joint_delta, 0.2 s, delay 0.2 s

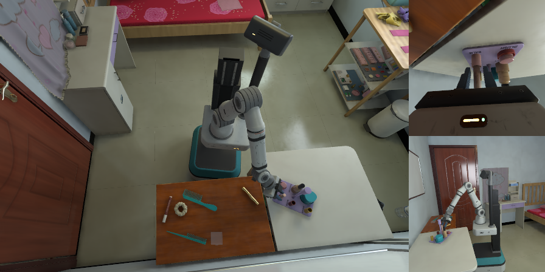R joints -27 17 125 89 28 58, 485 334 53, 27 66 -71, -93 36 -2, 29. Torso joints 311. Base. Camera 739 -78 1194, -44 -2 -90, -9 100 2

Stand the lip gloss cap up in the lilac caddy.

R546463499385540567512 B500500500
